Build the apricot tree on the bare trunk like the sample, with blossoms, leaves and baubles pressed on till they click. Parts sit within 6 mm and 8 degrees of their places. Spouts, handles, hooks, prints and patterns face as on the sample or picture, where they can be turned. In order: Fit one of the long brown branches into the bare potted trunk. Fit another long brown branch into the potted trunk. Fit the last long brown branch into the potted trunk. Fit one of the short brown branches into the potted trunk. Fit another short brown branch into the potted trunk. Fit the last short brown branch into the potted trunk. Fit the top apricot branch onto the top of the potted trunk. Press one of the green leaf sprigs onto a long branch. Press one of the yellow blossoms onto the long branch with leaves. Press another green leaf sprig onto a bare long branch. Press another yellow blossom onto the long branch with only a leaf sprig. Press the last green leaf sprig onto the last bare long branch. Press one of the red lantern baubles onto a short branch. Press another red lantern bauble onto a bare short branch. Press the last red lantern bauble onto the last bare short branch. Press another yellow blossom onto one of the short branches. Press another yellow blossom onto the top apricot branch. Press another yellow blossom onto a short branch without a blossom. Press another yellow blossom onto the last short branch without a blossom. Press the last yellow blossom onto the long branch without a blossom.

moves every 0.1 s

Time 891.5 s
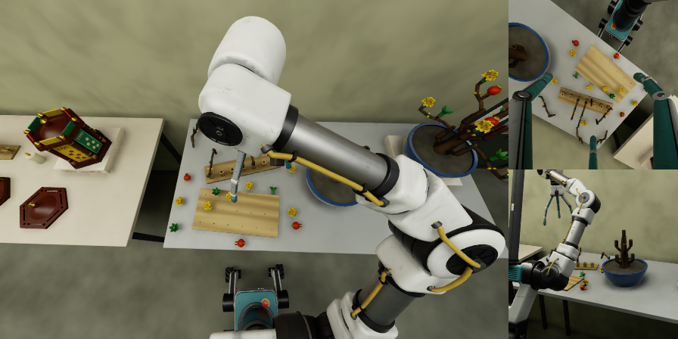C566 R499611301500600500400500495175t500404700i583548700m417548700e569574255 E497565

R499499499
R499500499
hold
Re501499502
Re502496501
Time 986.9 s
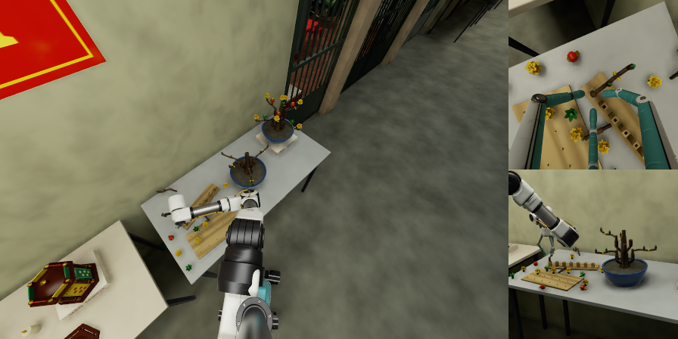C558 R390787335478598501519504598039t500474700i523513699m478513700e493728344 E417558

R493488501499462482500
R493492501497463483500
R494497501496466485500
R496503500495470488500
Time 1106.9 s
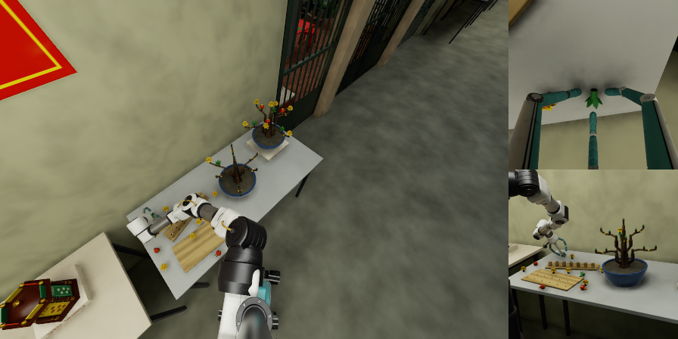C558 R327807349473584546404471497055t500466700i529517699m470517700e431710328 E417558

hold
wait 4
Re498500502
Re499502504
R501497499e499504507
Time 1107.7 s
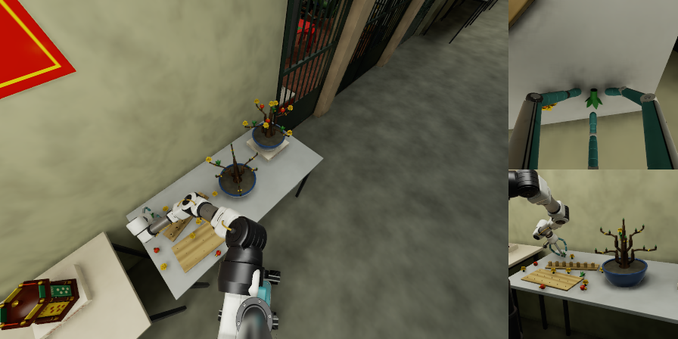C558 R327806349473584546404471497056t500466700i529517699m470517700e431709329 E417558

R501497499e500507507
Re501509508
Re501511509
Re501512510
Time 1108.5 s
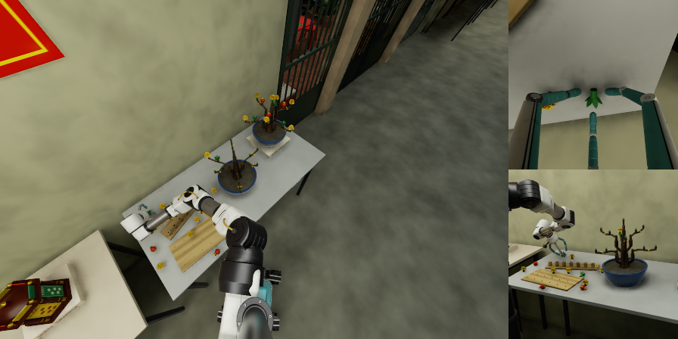C558 R328793349473584546404471497056t500466700i530517699m470517700e432703336 E417558

Re501517510
Re501517510
Re500517510
Re500517510
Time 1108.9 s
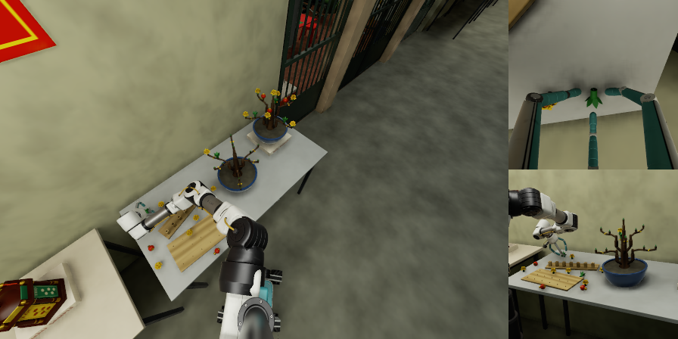C558 R329784349473584546404471497056t500466700i530517699m470517700e434699340 E417558

Re500518509
Re500517509
Re499517508
Re499517508
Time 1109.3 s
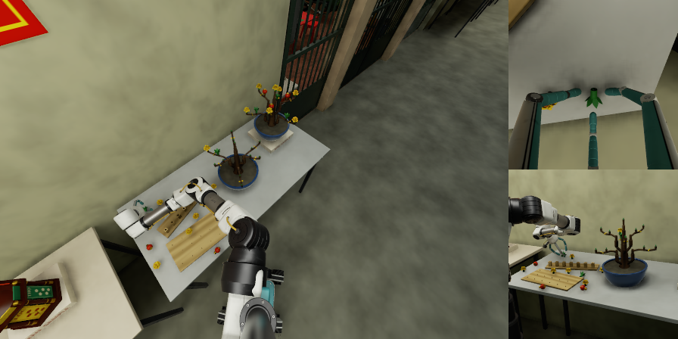C558 R331775349473584546404471497056t500466700i530517699m470517700e437696343 E417558

Re499517508
Re498517508
Re498517508
Re498517508
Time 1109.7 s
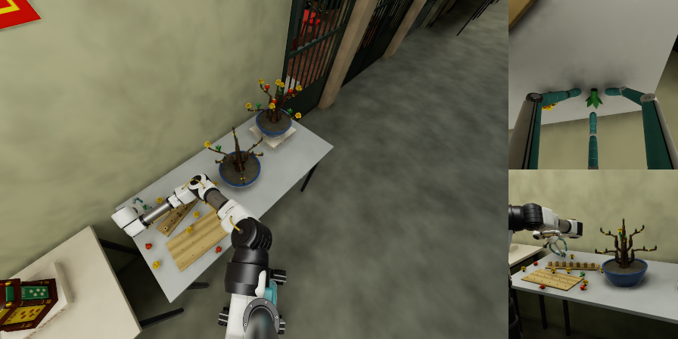C558 R334767348473584546404471497056t500466700i530517699m470517700e440694346 E417558

Re498516507
R501499499e498514506
Re498511504
Re498509503
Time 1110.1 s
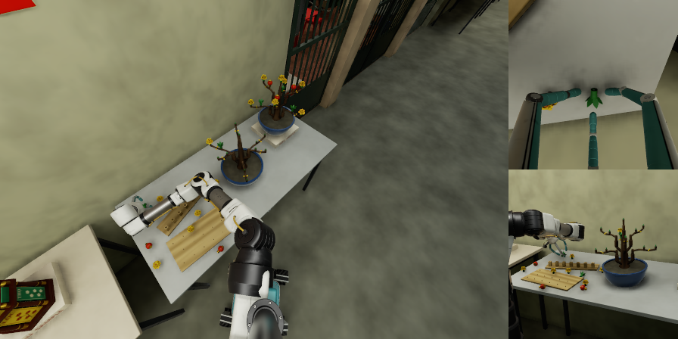C558 R338759348473584546404471497056t500466700i530517699m470517700e443691348 E417558

hold
R501500499e499506501
hold
hold
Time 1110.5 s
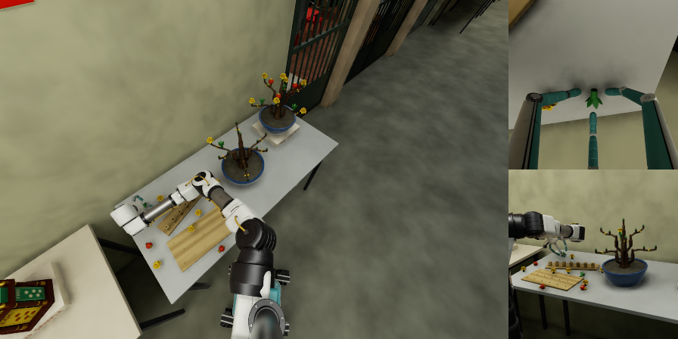C558 R340758348473585546404471497056t500466700i530517699m470517700e444691348 E417558

hold
hold
R503493496
R504487493
R506479490498500499500
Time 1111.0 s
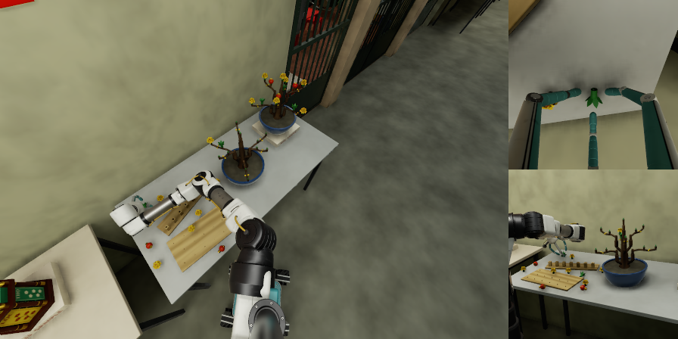C558 R340756347473584546404471497056t500466700i530517699m470517700e445691348 E417558

R506476489496501498500
R504478494490503495500
R501483499485504493500t500503500i498499500m503499500
R498487504481505491500t500503499i496498499m505498499
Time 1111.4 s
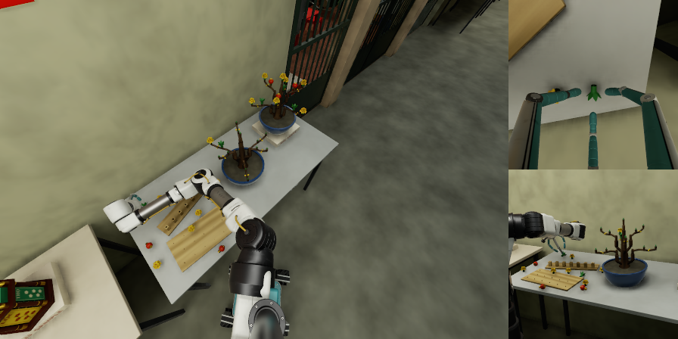C558 R341749345478589539403475502055t500466700i529517699m470517700e443688349 E417558

R496490507480506491500t500508498i491495498m510494497
R494492508480506490500t500501500i499500500m501499500
R494494509481506490500t500504500i496498500m505497500
R494495508482505491500t500498501i503502501m496502501
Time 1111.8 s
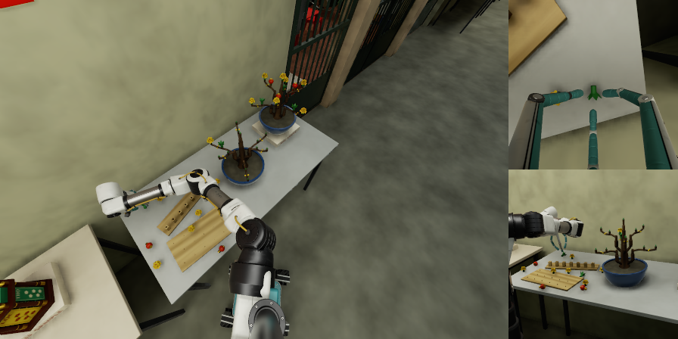C558 R340748346490598518402488513044t500471699i525514699m476514699e439684346 E417558

R495495508485505492500i502501501
R496496507488504494500m496502501
R497497505492503495500
R499498503495502497500
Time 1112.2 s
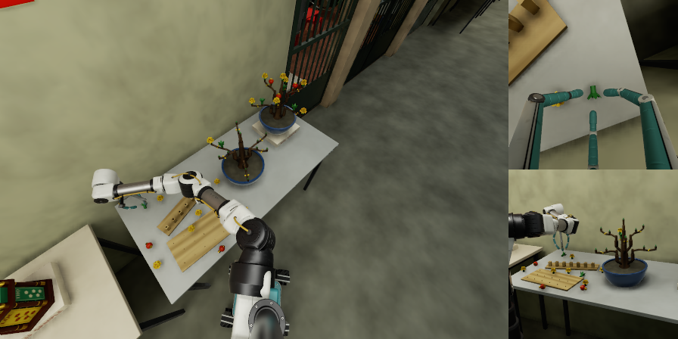C558 R339747348499600502402499519048t500470699i526515700m473515700e432680341 E417558

hold
hold
hold
hold
R501495500500498501500
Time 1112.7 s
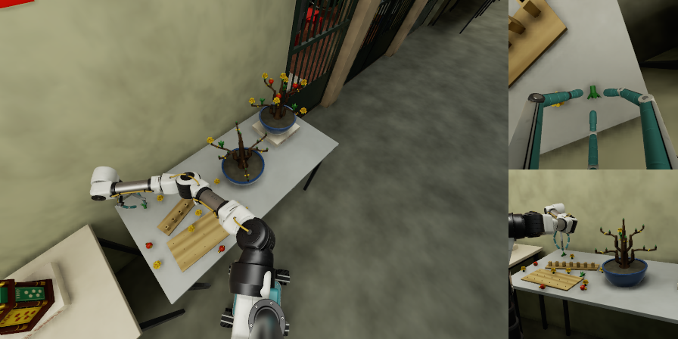C558 R339747348501600500402501520048t500470699i526515700m473515700e431679340 E417558

R501492501500496500500
R501492501500489500500
R501495500499481500500
R501499500498471500500
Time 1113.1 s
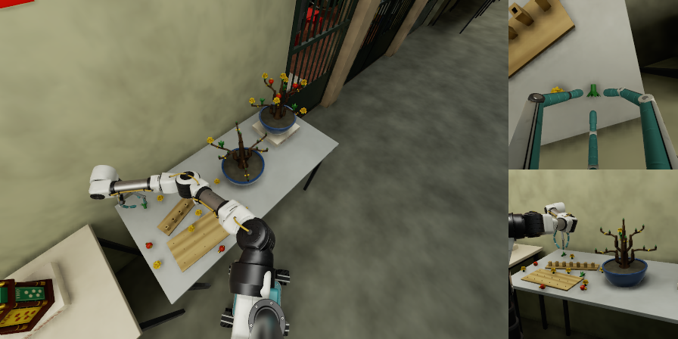C558 R339745348500600499400501505048t500470699i526515700m473515700e431678340 E417558

R501500501498464500500e496493497
R501500501497460500500
R501499500497459500500
R501500500497459501500
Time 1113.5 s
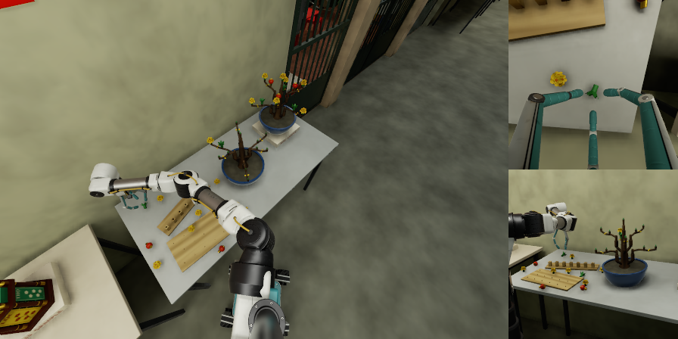C558 R339746349502600496408500461048t500470699i526515700m473515700e430676340 E417558

R501500499497458501500
R501500500497458502500
R501500500497458502500
R501500500497459502500
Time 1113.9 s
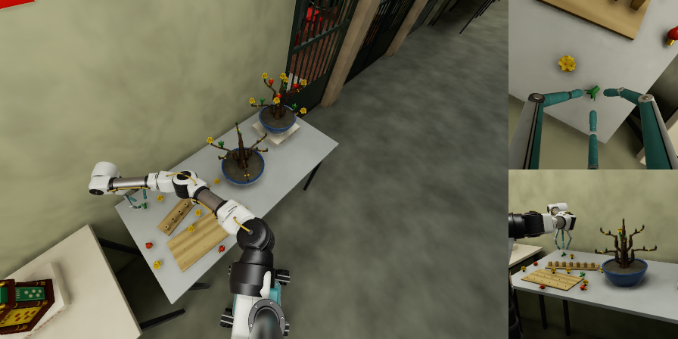C558 R339746349502600493437496422048t500470699i526515700m473515700e429675339 E417558

R501500500497458502500
R502500500497458502500
R502500500497458503500
R502500500496459503500
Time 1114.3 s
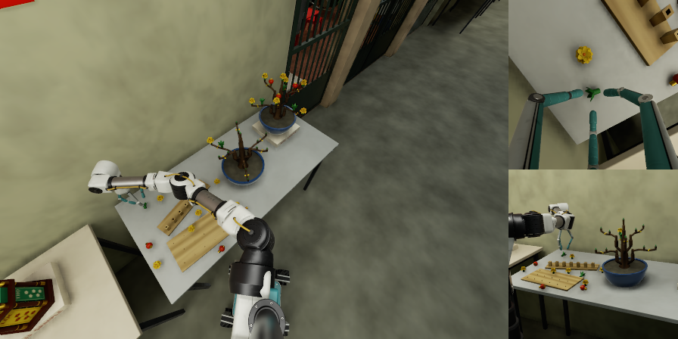C558 R339747350503600491481492402048t500470699i526515700m473515700e428674337 E417558

R501500500496460504500e492494492
R501499500496463503500
R501499500497467503500
R502499499498474503500
